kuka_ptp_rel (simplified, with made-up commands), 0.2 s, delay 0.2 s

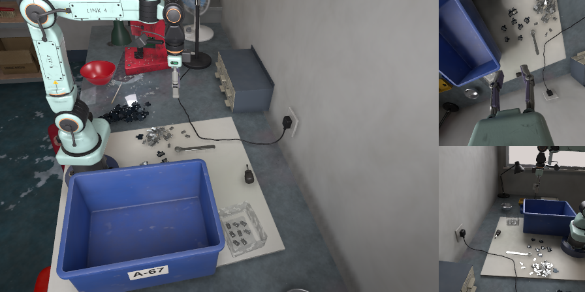R joints -5 -3 1 100 1 83 4, 285 30 378, 0 0 -100, -2 100 0, 35. Camera 354 -654 858, 6 70 -71, 100 -2 7

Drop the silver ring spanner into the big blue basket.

PTP_REL {A1 -1.95, A2 4.65, A3 1.94, A4 4.08, A5 0.43, A6 -9.00, A7 2.48}
GRIP(35.0)
